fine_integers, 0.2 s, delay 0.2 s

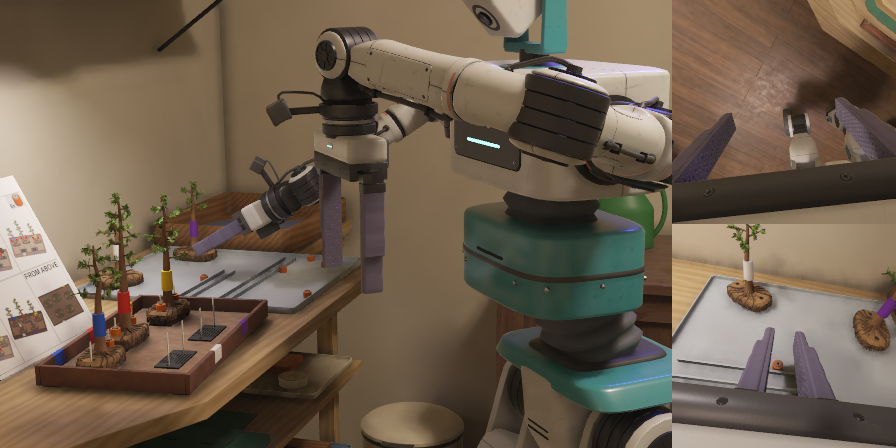R 398 -721 75, 68 -53 -50, -62 -79 0, 25. L 408 165 231, 0 0 -100, 0 -100 0, 128. Base. Camera 853 1406 559, -32 -93 -20, -94 33 -2
39797,-72130,7457,23361,-8043,13451,2476,40798,16531,23146,31411,23,22,12800,0,0,0

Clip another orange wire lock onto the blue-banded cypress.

39789,-71971,6579,23338,-8053,13435,2476,40783,16536,23147,31412,24,21,12800,0,2,3
